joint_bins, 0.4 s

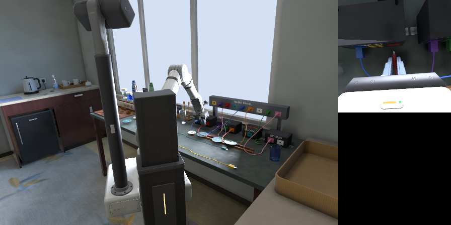R joints 39 49 85 -16 26 33, 585 -462 41, 20 -32 -93, -85 -53 0, 12. Torso joints 430. Base. Camera -815 88 615, 93 -19 -30, -22 -97 -6

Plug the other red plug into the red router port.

129 130 124 129 130 126 0 128 128 128 128
